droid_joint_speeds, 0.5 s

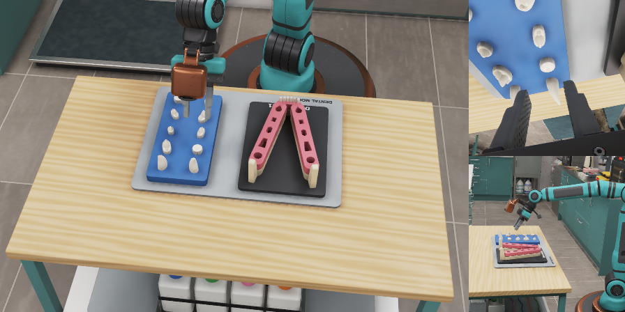R joints 9 -4 107 13 49 -25, 712 -64 964, 49 9 -87, -18 98 0, 36. Camera 1652 317 1983, -62 -20 -76, -29 96 -1

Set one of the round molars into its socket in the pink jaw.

[0.00, 0.00, 0.00, -0.01, -0.01, 0.00, 0.67]
